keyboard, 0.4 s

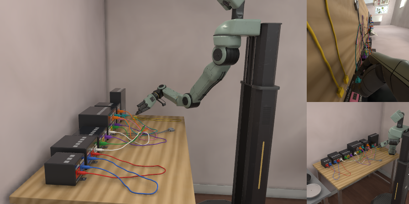R -105 468 1865, -79 61 4, -9 -4 -100, 15, tips 20 32 149, 21 81 150, 8 52 90, -14 49 80. Base. Camera 525, 0 20 98, 100 -1 0

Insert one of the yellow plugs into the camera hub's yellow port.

> a7 f25 s1 l1 x1
